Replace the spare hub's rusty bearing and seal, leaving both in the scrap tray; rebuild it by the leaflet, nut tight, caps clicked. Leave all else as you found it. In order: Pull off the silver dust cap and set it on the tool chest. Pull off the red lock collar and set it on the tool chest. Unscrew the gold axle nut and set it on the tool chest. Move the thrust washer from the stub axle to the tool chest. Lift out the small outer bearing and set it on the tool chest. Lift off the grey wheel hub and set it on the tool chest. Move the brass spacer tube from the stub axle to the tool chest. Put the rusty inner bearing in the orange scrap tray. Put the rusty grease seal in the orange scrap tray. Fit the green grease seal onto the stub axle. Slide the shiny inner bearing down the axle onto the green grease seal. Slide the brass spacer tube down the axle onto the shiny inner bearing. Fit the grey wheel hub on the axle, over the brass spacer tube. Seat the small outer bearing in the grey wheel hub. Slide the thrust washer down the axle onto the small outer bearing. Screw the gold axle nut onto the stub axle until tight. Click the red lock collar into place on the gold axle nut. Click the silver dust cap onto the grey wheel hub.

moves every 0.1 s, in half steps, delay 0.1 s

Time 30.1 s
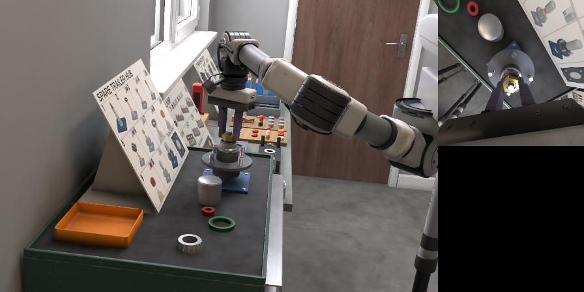C519 R515613592500600500407500537029e552565510

R500500500500452500500e504490502
R500500500500476500500
Re494512499
hold
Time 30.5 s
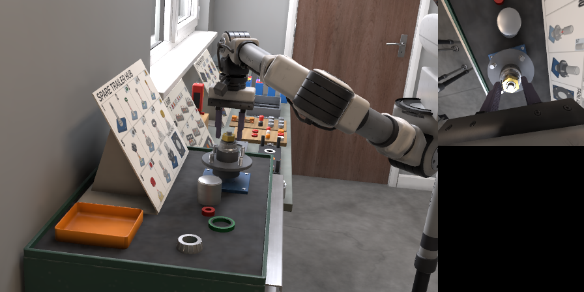C519 R515613592500600500401500515042e553564510

R500500500
hold
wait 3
R500500500500550500500
R500500500500600500500
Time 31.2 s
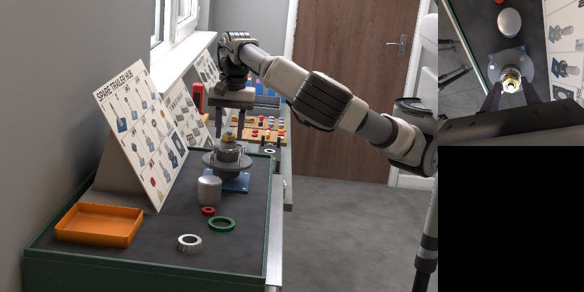C519 R515613592500600500401500516042e553565510

R500500500500628500500
R500500500500628500500
R500500500500630500500
R500502500500630500500e492520501
